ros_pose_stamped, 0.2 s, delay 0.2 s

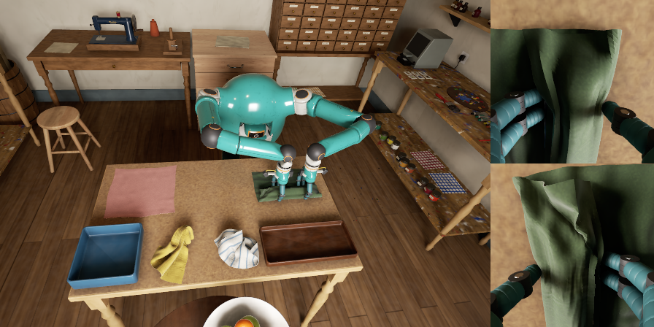R 468 62 18, -2 0 -100, -100 1 2, 65, tips 0 -42 146, 12 39 147, -12 39 147. L 469 182 20, -1 -1 -100, 100 0 -1, 63, tips 0 41 145, 12 -39 146, -12 -38 146. Base. Camera 1290 -266 1000, -71 14 -69, 13 99 7
right_pose: {position: {x: 0.4679, y: 0.0622, z: 0.0184}, orientation: {x: 0.704, y: -0.711, z: -0.005, w: 0.008}}
right_gripper: {position: 0.0647}
right_thumb: {thumb_x: 0.0000, thumb_y: -0.0423, thumb_z: 0.1456}
right_index: {index_x: 0.0115, index_y: 0.0394, index_z: 0.1469}
right_middle: {middle_x: -0.0115, middle_y: 0.0395, middle_z: 0.1467}
left_pose: {position: {x: 0.4690, y: 0.1822, z: 0.0197}, orientation: {x: 0.706, y: 0.708, z: -0.006, w: 0.002}}
left_gripper: {position: 0.0625}
left_thumb: {thumb_x: 0.0000, thumb_y: 0.0411, thumb_z: 0.1452}
left_index: {index_x: 0.0115, index_y: -0.0389, index_z: 0.1462}
left_middle: {middle_x: -0.0115, middle_y: -0.0382, middle_z: 0.1461}
base: {forward: 0.0000, left: 0.0000, turn_left: 0.000}

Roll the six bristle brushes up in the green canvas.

right_pose: {position: {x: 0.4678, y: 0.0622, z: 0.0184}, orientation: {x: 0.704, y: -0.711, z: -0.005, w: 0.008}}
right_gripper: {position: 0.0674}
right_thumb: {thumb_x: 0.0000, thumb_y: -0.0433, thumb_z: 0.1456}
right_index: {index_x: 0.0115, index_y: 0.0414, index_z: 0.1469}
right_middle: {middle_x: -0.0115, middle_y: 0.0415, middle_z: 0.1467}
left_pose: {position: {x: 0.4690, y: 0.1823, z: 0.0196}, orientation: {x: 0.706, y: 0.708, z: -0.006, w: 0.002}}
left_gripper: {position: 0.0485}
left_thumb: {thumb_x: 0.0000, thumb_y: 0.0341, thumb_z: 0.1452}
left_index: {index_x: 0.0115, index_y: -0.0315, index_z: 0.1459}
left_middle: {middle_x: -0.0115, middle_y: -0.0312, middle_z: 0.1461}
